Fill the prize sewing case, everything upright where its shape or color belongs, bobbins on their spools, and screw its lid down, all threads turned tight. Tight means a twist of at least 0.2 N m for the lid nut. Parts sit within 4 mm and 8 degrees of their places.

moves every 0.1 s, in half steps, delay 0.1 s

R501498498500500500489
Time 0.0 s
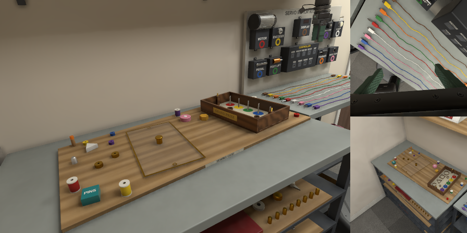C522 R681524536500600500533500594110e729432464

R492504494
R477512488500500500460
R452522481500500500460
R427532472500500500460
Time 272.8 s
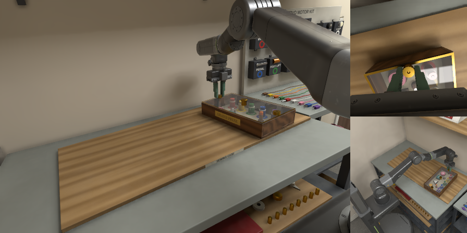C522 R544575490500600500596500528024e549494399

R500498497500606500500
R500498497500606500500
R500498497500604500500
R500498497500604500500
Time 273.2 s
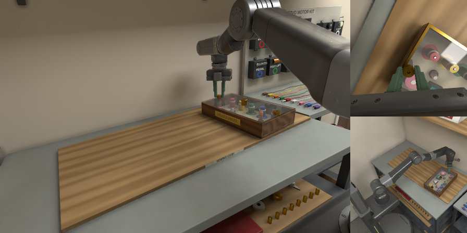C522 R544575490500600500587500451024e549494399

R500498497500604500500
R500498497500604500500
R500498497500604500500
R500498497500604500500
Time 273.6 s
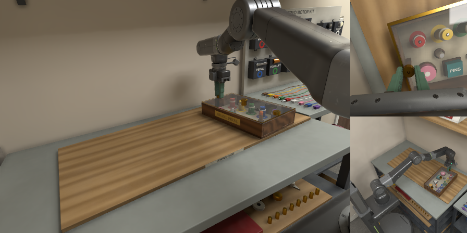C522 R544575490500600500528500404024e549494399

R500498497500604500500
R500498497500604500500
R500498497500604500500
R500498497500604500500
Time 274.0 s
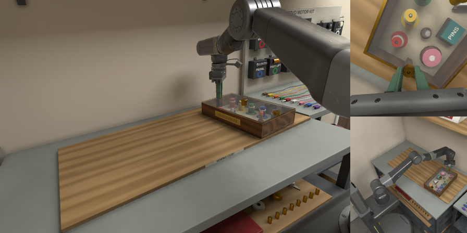C522 R544575490500600500452500412024e549494399

R500498497500596500510
R500498497500560500507
R500498497500522500500
hold
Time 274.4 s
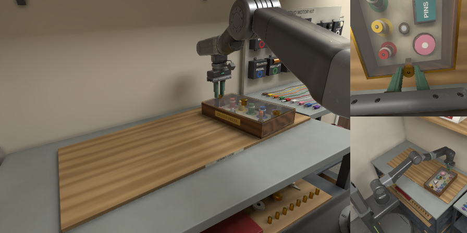C522 R544575490500600500412500452024e549494399

hold
hold
R500498497500492500500
R500498497500456500500
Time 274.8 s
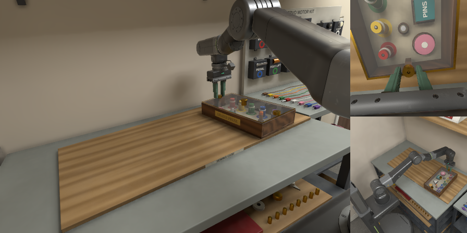C522 R544575490500600500413500451031e549494399

R500498497500418500500
R500498497500400500500
R500498497500396500500
R501498498500396500500
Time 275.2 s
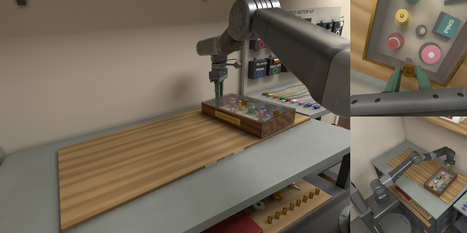C522 R544575490500600500456500410031e549494399

R501498498500396500500
R500498497500396500500
R500498497500396500500
R500498497500396500500
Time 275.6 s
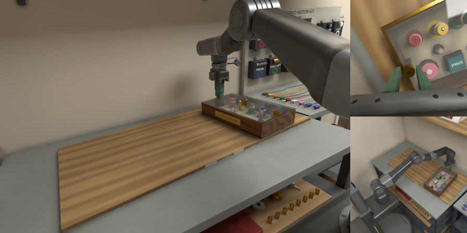C522 R544575490500600500532500405031e549495399

R500498497500396500500
R500498497500396500500
R500496497500396500500
R500498497500396500500
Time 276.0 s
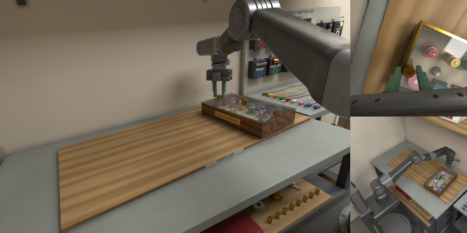C522 R544575490500600500590500456031e549495399

R500498497500396500500
R501498496500396500500
R500498497500396500500
R500498497500396500500
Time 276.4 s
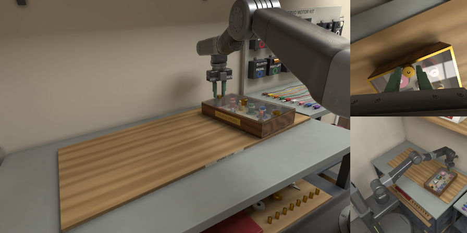C522 R544575490500600500595500532031e549494399

R500498497500396500500
R500498497500396500500
R500498497500396500500
R500498497500396500500
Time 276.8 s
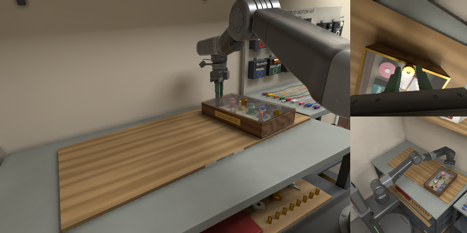C522 R544575490500600500544500590031e549495399

R500498497500396500500
R500498497502396501500
R500498497502396501500
R501496498500396500500
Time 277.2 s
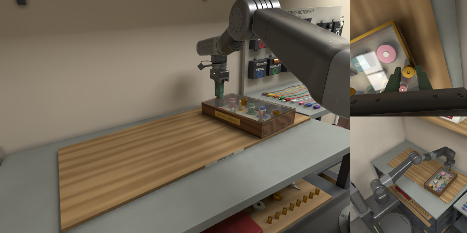C522 R544575490500600500468500595031e549494399

R500498497500396500500
R500498497500396500500
R500498497500404500500
R500498497502440501500
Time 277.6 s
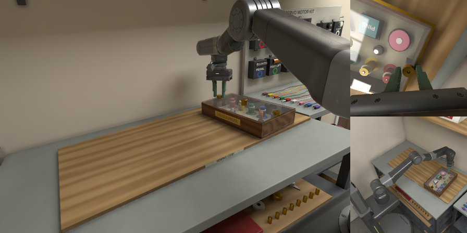C522 R544574490500600499411500545031e549495400

R500498497502478501500
hold
R500498497500500500487
hold
hold
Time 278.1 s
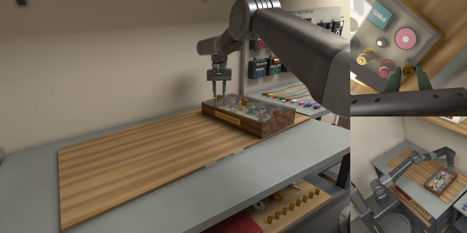C522 R544575490500600500404500528031e549494399

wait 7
R500498497500500500493
R500498497500500500504
hold
hold
hold
hold
R500498497500544500500
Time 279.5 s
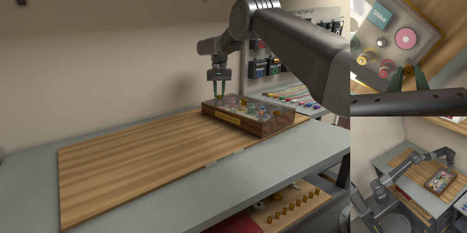C522 R544575490500600500404500528024e549494399

R500498497500588500500
R500498497500602500500
R500498497500602500500
R500498497498604499500
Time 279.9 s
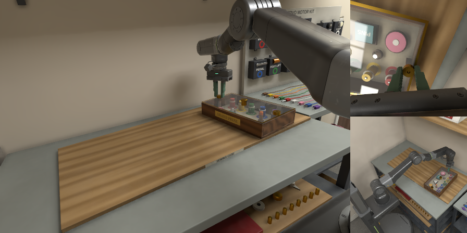C522 R544575490500600500430500571024e549494399

R500498497498604499500
R500498497500604500500
R500498497500604500500
R500498497500604500500
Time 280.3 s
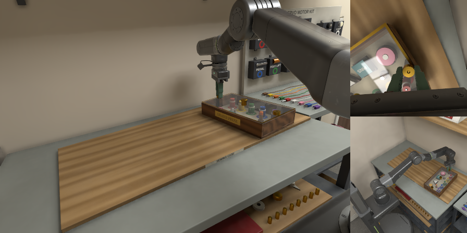C522 R544575490500600500501500600024e549494399

R500498497500604500500
R500498497500604500500
R500498497500604500500
R500498497500604500500
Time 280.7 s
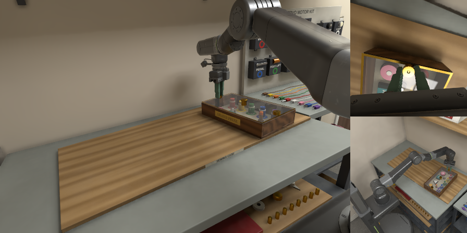C522 R544575490500600500571500570024e549494399

R500498497500602500500
R500498497500592500500
R500498497500580500500
R500498497500574500500
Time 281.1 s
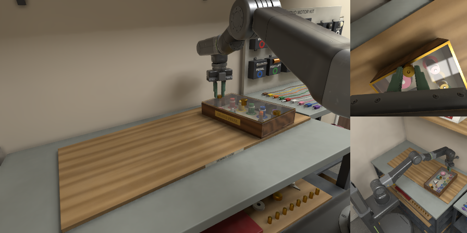C522 R544575490500600500600500503024e549494399

R500498497498572499500
R500498497500572500500
R500498497500574500500
R500498497500574500500
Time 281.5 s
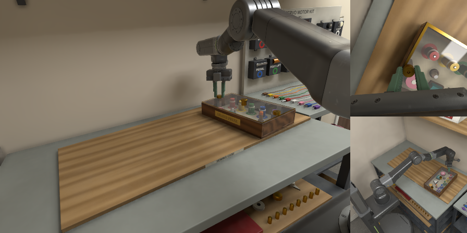C522 R544575490500600500587500451024e549494399

R501498498500568500500
R501498498500542500504
R500498497500516500500
hold
